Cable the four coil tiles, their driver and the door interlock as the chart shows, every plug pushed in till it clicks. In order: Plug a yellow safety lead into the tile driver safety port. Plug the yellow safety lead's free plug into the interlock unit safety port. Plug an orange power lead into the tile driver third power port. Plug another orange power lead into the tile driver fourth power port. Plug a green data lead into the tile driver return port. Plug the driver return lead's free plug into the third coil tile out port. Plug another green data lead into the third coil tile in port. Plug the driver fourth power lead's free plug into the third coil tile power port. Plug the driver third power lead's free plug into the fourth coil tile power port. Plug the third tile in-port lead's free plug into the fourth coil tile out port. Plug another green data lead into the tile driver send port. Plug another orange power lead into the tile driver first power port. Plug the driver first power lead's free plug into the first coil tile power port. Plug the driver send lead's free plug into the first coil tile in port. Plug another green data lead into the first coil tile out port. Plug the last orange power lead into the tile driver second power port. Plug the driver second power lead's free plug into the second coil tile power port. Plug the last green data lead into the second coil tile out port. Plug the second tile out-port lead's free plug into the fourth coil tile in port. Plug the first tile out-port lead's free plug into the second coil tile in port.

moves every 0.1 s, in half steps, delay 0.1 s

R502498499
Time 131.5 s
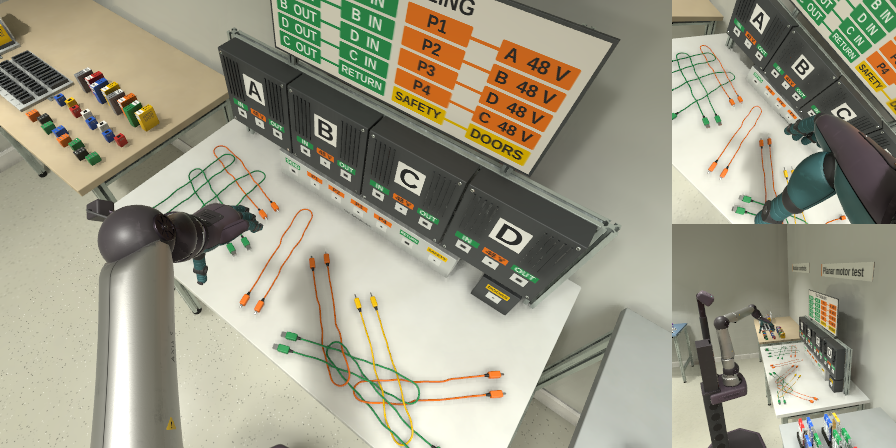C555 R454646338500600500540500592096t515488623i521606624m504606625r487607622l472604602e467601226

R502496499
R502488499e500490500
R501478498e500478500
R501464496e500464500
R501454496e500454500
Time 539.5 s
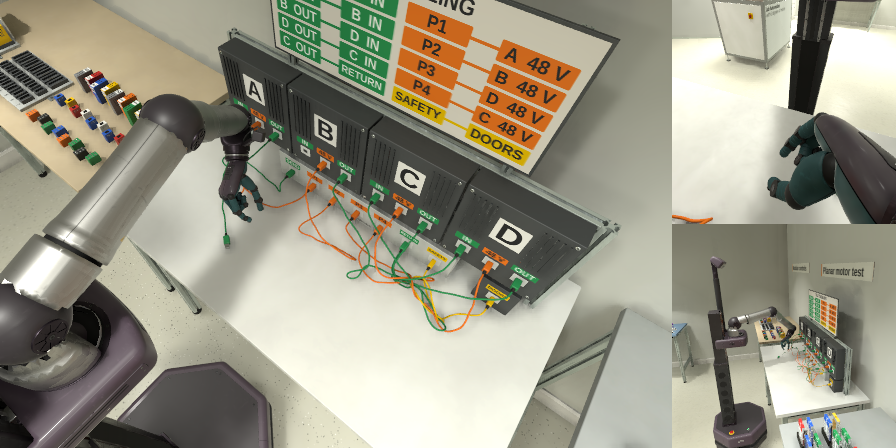C555 R449711404545583466440500420017t515525624i515569625m506544574r490540566l479540559e435616378

R456518511500534500500e522552496
R456518511500536500500e522552494
R456518509500536500500e520550495
R456518509500536500500e521548491
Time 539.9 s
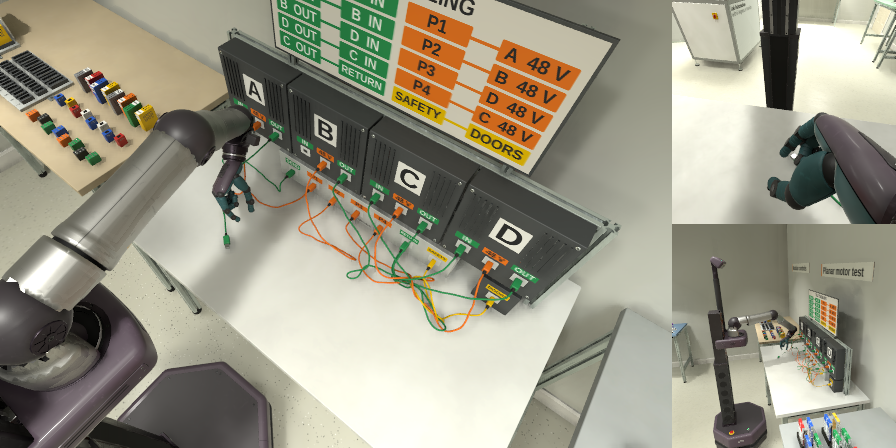C555 R441714406538583458426500433017t515525624i515569625m506544574r490540566l479540559e438624377

R454518508500536500500e521546491
R452522508500538500500
R450524509500540500500e520548487
R452528508500538500500e521550485
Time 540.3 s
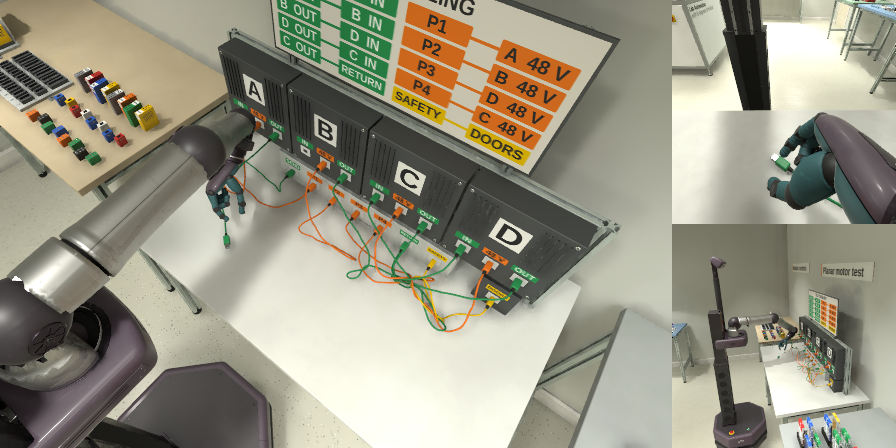C555 R433717408529582451414500449017t515525624i515569625m506544574r490540566l479540559e441630375

R460530503500534500500e521546483
R470534496500526500500e519542482
R479534492500520500500e517538484
R489532489500512500500e511532489
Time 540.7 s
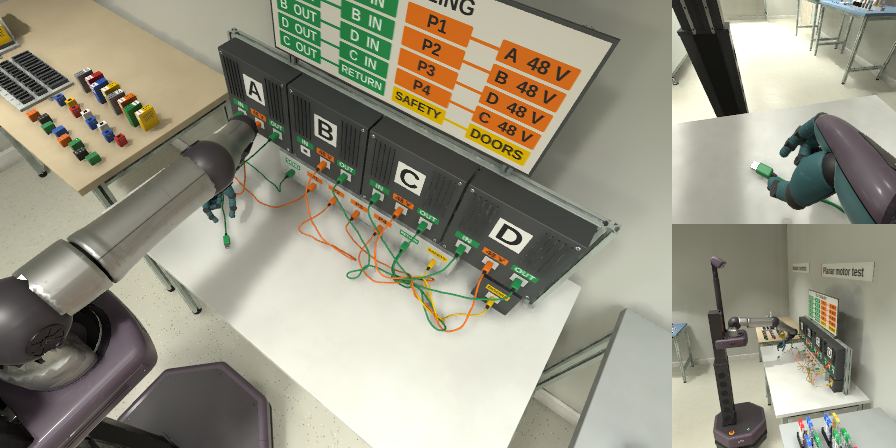C555 R427722408520582446406500465017t515525624i515569625m506544574r490540566l479540559e445637373

R495526486e509522490
R499518489
hold
hold
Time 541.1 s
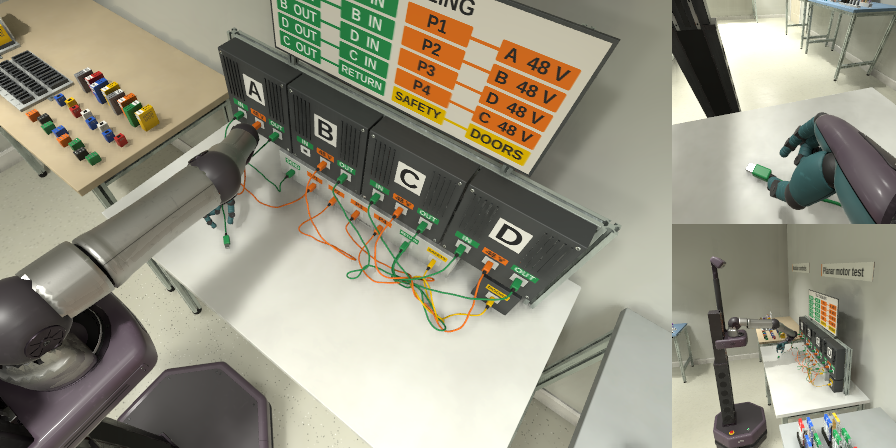C555 R426726407518582445405500469017t515525624i515569625m506544574r490540566l479540559e446640372

R501500496
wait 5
R501498496
hold
hold
hold
R506518487500508500500
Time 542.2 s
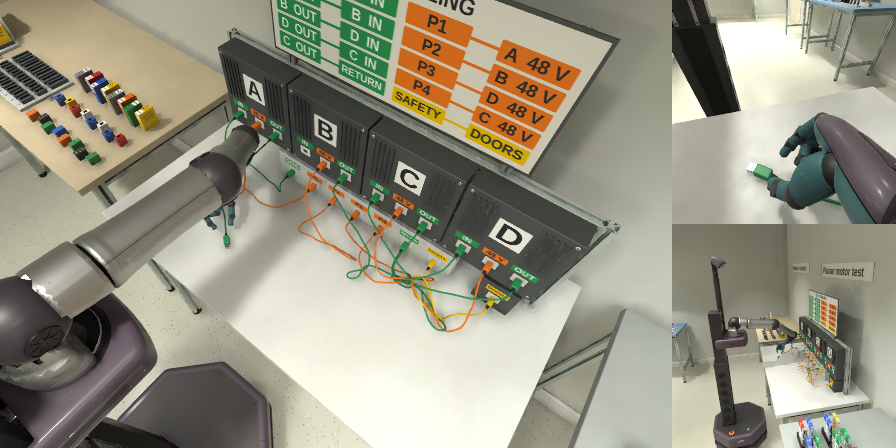C555 R426727406518582445405500469017t515525624i515569625m506544574r490540566l479540559e446640371

R509536474500514500500
R512550464500514500500
R512550464500510500500
R507536473
